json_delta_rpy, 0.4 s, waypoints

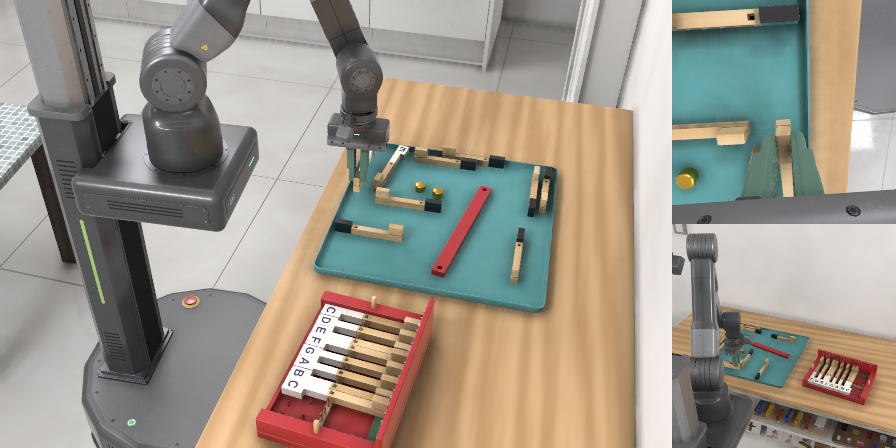R 394 45 67, 0 0 -100, -100 3 0, 11. Base. Camera 610 -1197 965, -16 76 -63, 98 20 -1

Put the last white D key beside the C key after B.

{"arm": {"position": {"x": 11.2, "y": -47.2, "z": 66.6}, "rotation": {"roll": 0.0, "pitch": -0.1, "yaw": 10.4}, "grip": 0.00}, "base": {"forward": 0.0, "left": -0.2, "turn_left": 0.0}}
